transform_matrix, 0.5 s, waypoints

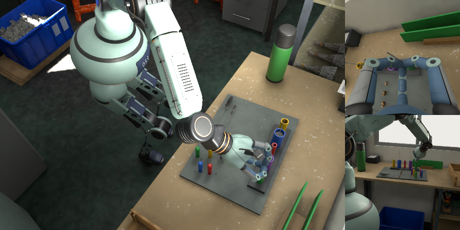R 577 -458 116, 77 10 -63, -46 -60 -65, 0, tips 0 -7 132, 8 5 133, -6 4 132. Base. Camera 498 -890 905, -23 55 -80, 96 28 -8
matrix: 0.449 -0.459 0.767 0.577 -0.792 -0.602 0.103 -0.458 0.414 -0.654 -0.633 0.116; gripper: 0.000; thumb: 0.000 -0.007 0.132; index: 0.008 0.005 0.133; middle: -0.006 0.004 0.132
base: 0.000 0.000 0.000

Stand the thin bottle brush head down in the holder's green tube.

matrix: 0.464 -0.499 0.732 0.578 -0.791 -0.606 0.088 -0.458 0.400 -0.620 -0.675 0.110; gripper: 0.005; thumb: 0.000 -0.010 0.132; index: 0.011 0.006 0.132; middle: -0.009 0.006 0.132
